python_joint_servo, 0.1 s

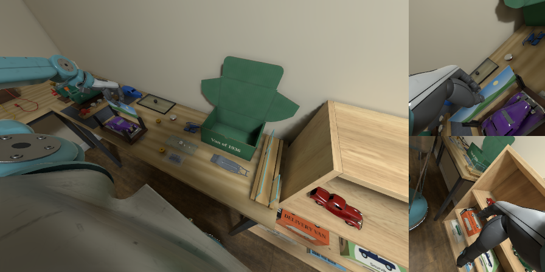R joints -43 27 60 127 89 -83 -59, 200 -440 861, 1 1 -100, 77 64 1, 96, tips 15 -12 123, 21 106 124, 4 106 125. L joints 63 108 -79 81 129 -38 -38, 345 675 941, 0 -2 -100, -100 -9 0, 0, tips 15 -40 124, 20 -54 125, 4 -54 124. Torso joints 284. Base. Head 35 50. Camera 140 44 1334, 53 37 -77, 57 -82 0
right.servo_j([-0.754, 0.471, 1.045, 2.215, 1.556, -1.447, -1.026])
right.gripper.move(0.096)
right.move_thumb(0.015, -0.012, 0.123)
right.move_index(0.021, 0.106, 0.124)
right.move_middle(0.004, 0.106, 0.125)
left.servo_j([1.105, 1.889, -1.379, 1.421, 2.254, -0.659, -0.668])
left.gripper.move(0.000)
left.move_thumb(0.015, -0.040, 0.124)
left.move_index(0.020, -0.054, 0.125)
left.move_middle(0.004, -0.054, 0.124)
torso.move(0.284)
base.move(0.000, 0.000, 0.000)
head.move(0.611, 0.874)

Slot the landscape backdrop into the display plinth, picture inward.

left.servo_j([1.116, 1.859, -1.449, 1.407, 2.285, -0.604, -0.711])
left.move_thumb(0.016, -0.052, 0.120)
left.move_index(0.020, -0.046, 0.122)
left.move_middle(0.004, -0.050, 0.122)
head.move(0.609, 0.873)
